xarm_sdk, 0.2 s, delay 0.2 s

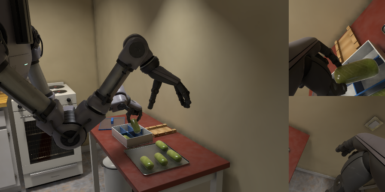R 549 -84 337, 0 -1 -100, 100 1 0, 96, tips 15 -12 123, 26 105 124, 5 106 125, -16 106 122, -40 102 103. L 495 411 121, -8 34 -94, -91 -41 -7, 20, tips 14 -21 124, 22 -67 126, 5 -44 63, -12 -42 56, -28 -40 51. Base. Camera 336 -833 553, 17 96 -23, 98 -18 -2
right.set_servo_cartesian([549.1, -83.5, 337.3, 179.8, 0.8, 90.5])
right.set_gripper_position(850)
right.move_thumb(15.0, -12.0, 123.1)
right.move_index(25.9, 105.4, 124.4)
right.move_middle(5.0, 106.3, 125.3)
right.move_ring(-16.1, 106.2, 121.7)
right.move_little(-39.7, 102.0, 103.2)
left.set_servo_cartesian([495.4, 411.3, 120.8, -175.7, 20.0, -64.0])
left.set_gripper_position(175)
left.move_thumb(13.7, -21.1, 124.2)
left.move_index(22.3, -67.4, 125.5)
left.move_middle(5.0, -44.3, 62.6)
left.move_ring(-11.7, -42.3, 55.9)
left.move_little(-27.6, -39.6, 50.8)
base.move(0.0, 0.0, 0.0)

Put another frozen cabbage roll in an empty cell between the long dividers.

right.set_servo_cartesian([549.2, -83.5, 337.4, 179.8, 0.8, 90.5])
left.set_servo_cartesian([495.3, 410.5, 84.6, -174.7, 21.1, -63.1])
left.set_gripper_position(46)
left.move_thumb(19.7, -46.1, 117.2)
left.move_index(20.3, -43.5, 116.5)
left.move_middle(5.0, -45.3, 62.6)
left.move_ring(-11.7, -43.3, 55.8)
left.move_little(-27.6, -40.6, 50.8)
